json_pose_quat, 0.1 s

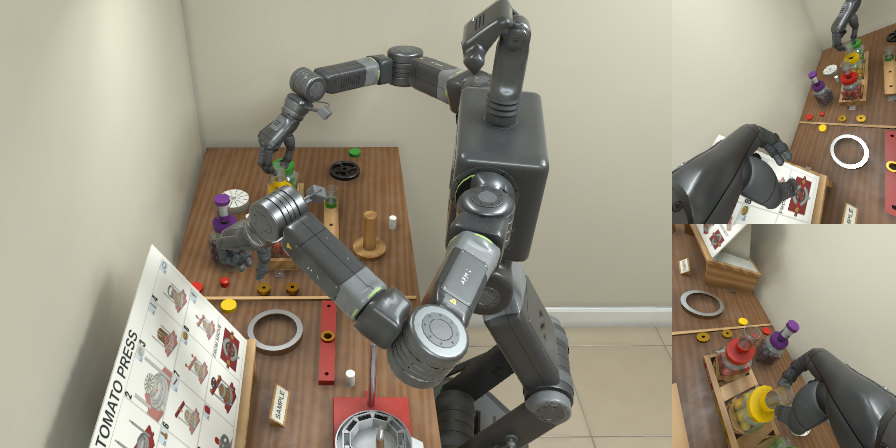R 496 -178 202, -2 2 -100, 71 70 0, 23, tips 8 26 124, 19 64 125, 8 65 124, -10 43 56, -22 42 51. L 418 330 333, 0 0 -100, -82 57 0, 26, tips 14 -26 124, 24 -67 125, 6 -67 125, -10 -40 66, -22 -39 60. Base. Camera 111 1220 1191, 13 -77 -63, -99 -17 0
{"right": {"position": [0.496, -0.178, 0.202], "rotation": [0.011, -0.385, -0.923, -0.006], "gripper": 0.023, "thumb": [0.008, 0.026, 0.124], "index": [0.019, 0.064, 0.125], "middle": [0.008, 0.065, 0.124], "ring": [-0.010, 0.043, 0.056], "little": [-0.022, 0.042, 0.051]}, "left": {"position": [0.418, 0.330, 0.333], "rotation": [0.001, 0.465, -0.885, 0.001], "gripper": 0.026, "thumb": [0.014, -0.026, 0.124], "index": [0.024, -0.067, 0.125], "middle": [0.006, -0.067, 0.125], "ring": [-0.010, -0.040, 0.066], "little": [-0.022, -0.039, 0.060]}, "base": [0.000, 0.000, 0.000]}

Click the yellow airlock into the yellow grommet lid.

{"right": {"position": [0.495, -0.177, 0.202], "rotation": [0.012, -0.380, -0.925, -0.006], "gripper": 0.008, "thumb": [0.020, 0.076, 0.097], "index": [0.020, 0.038, 0.114], "middle": [0.005, 0.042, 0.113]}, "left": {"thumb": [0.015, -0.026, 0.124], "little": [-0.021, -0.039, 0.060]}}
